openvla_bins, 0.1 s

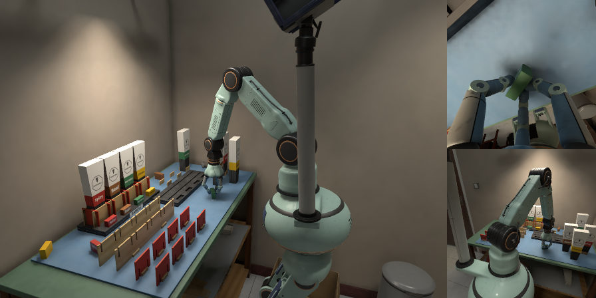R -48 215 1517, -1 96 29, 98 -4 18, 14, tips 0 -22 146, 7 9 143, -8 9 143. Base. Camera 693, 1 -96 -29

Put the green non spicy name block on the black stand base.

125 111 125 128 114 124 0 128 128 128 128 128 128 128 128 128 128 128 128
